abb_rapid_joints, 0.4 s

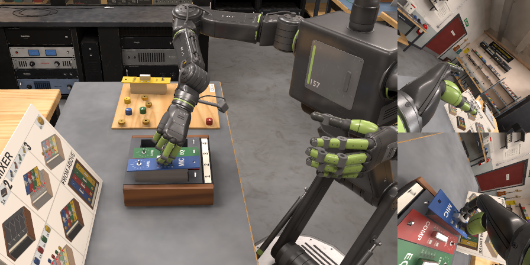R joints 94 49 -105 114 47 -46 21, 534 -148 135, 41 -23 -88, 57 82 6, 9, tips 14 33 124, 24 56 126, 6 58 125, -10 43 56, -22 42 51. L joints 21 28 19 138 43 -61 92, 469 255 419, 63 -77 9, -76 -64 -13, 96, tips 15 12 123, 21 -106 124, 4 -106 125, -13 -107 122, -28 -104 102. Torso joints 458. Base. Camera 951 599 782, -48 -68 -55, -82 57 2
T_ROB_R: MoveAbsJ [94.4,49.4,-104.6,114.2,46.8,-46.1,21.0], vmax, fine, tool0;
T_ROB_R: g_MoveTo 8.7;
T_ROB_R: Set_thumb [14.5,33.4,124.2];
T_ROB_R: Set_index [24.5,56.3,126.1];
T_ROB_R: Set_middle [6.1,57.8,125.4];
T_ROB_R: Set_ring [-10.4,43.2,55.7];
T_ROB_R: Set_little [-22.0,42.2,51.0];
T_ROB_L: MoveAbsJ [21.0,27.6,19.3,137.9,43.1,-61.0,91.5], vmax, fine, tool0;
T_ROB_L: g_MoveTo 96.0;
T_ROB_L: Set_thumb [15.0,12.0,123.1];
T_ROB_L: Set_index [21.1,-105.6,124.2];
T_ROB_L: Set_middle [4.0,-106.2,125.3];
T_ROB_L: Set_ring [-12.6,-106.9,121.5];
T_ROB_L: Set_little [-28.2,-104.4,102.2];
Set_torso [458.1];
Set_base [0.0,0.0,0.0];

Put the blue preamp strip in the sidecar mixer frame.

T_ROB_R: MoveAbsJ [93.7,49.0,-104.5,114.9,44.6,-47.1,22.4], vmax, fine, tool0;
T_ROB_R: g_MoveTo 0.0;
T_ROB_R: Set_thumb [16.7,54.1,116.6];
T_ROB_R: Set_index [22.1,45.2,121.0];
T_ROB_R: Set_middle [5.5,49.0,120.8];
T_ROB_R: Set_ring [-10.1,42.7,55.7];
T_ROB_R: Set_little [-21.5,41.7,50.9];
Set_base [0.0,0.1,0.0];
